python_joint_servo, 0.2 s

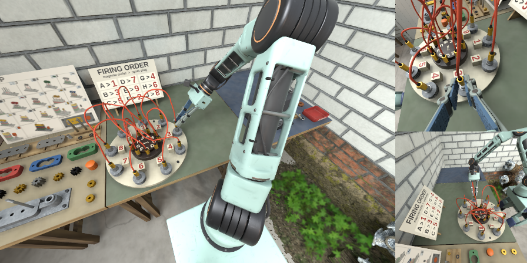R joints 45 32 27 106 30 65 -127, 470 4 104, 0 69 -72, 100 -1 0, 16. Torso joints 305. Base. Camera -8 105 587, 60 -25 -76, -38 -92 0
arm.servo_j([0.778, 0.553, 0.469, 1.842, 0.531, 1.137, -2.211])
arm.gripper.move(0.016)
torso.move(0.305)
base.move(0.000, 0.000, 0.000)

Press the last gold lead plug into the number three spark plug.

arm.servo_j([0.776, 0.565, 0.467, 1.847, 0.530, 1.123, -2.218])
arm.gripper.move(0.000)
